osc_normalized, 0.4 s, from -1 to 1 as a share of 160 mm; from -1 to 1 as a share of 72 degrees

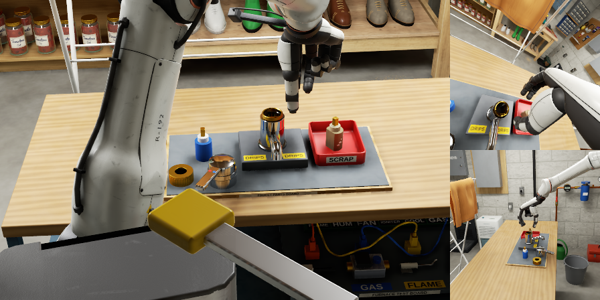R 593 -417 149, 0 1 -100, 87 -50 0, 63, tips 21 24 177, 34 109 178, 9 108 178, -14 57 93, -31 55 84. Camera -642 7 858, 82 -18 -54, -24 -97 -3

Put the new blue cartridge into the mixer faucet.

[0.028, 0.199, -0.002, -0.004, 0.005, -0.194, 0.08, 0.000, 0.000, 0.000, 0.000, 0.000, 0.000, 0.000, 0.000, 0.000, 0.000, 0.000, 0.000, 0.000, 0.000, 0.000]
